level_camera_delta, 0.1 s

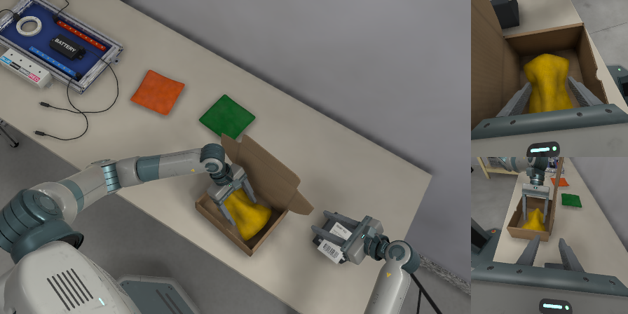R 349 1199 324, -58 64 51, 66 0 75, 50. L 126 1360 403, 41 84 -36, -66 0 -76, 96. Base. Camera 2209, 7 91 40, 100 -8 0

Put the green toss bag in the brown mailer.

R500500500500500500500 L499489499499500499500 B500500500
